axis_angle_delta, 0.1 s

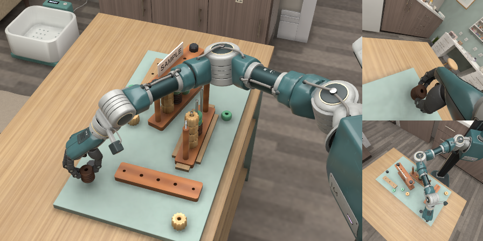R 650 -308 76, 0 0 -100, 100 3 0, 31, tips 15 22 124, 24 67 126, 6 67 125, -10 40 63, -21 40 57. Base. Camera 553 494 1064, -14 -68 -72, -98 20 0

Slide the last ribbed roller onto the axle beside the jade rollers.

position: -2.9 -1.0 2.3; rotation: 0.06 0.06 -1.00 1.0; gripper: 1.6; thumb: 0.1 1.2 -0.2; index: -0.1 -0.8 -0.2; middle: 0.0 -0.5 -0.1; ring: 0.0 0.0 -0.2; little: 0.1 0.1 -0.1
base: 0.0 0.0 0.0
